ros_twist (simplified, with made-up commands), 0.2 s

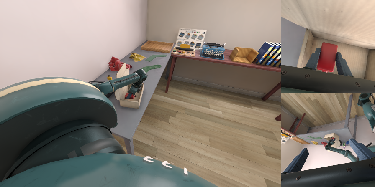R 284 -226 424, 30 67 -68, -92 0 -40, 110. L 411 521 67, -26 36 -89, 81 58 0, 41. Base. Head 46 42. Camera 87 60 587, 52 53 -67, 72 -70 0

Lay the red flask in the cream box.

right_twist: {linear: {x: 0.000, y: 0.000, z: 0.000}, angular: {x: 0.00, y: 0.00, z: 0.00}}
right_gripper: {position: 0.110}
left_twist: {linear: {x: -0.005, y: 0.009, z: -0.132}, angular: {x: 0.00, y: 0.00, z: 0.00}}
left_gripper: {position: 0.035}
cmd_vel: {linear: {x: 0.000, y: 0.000}, angular: {z: 0.00}}
head: {pan: 0.00, tilt: 0.00}
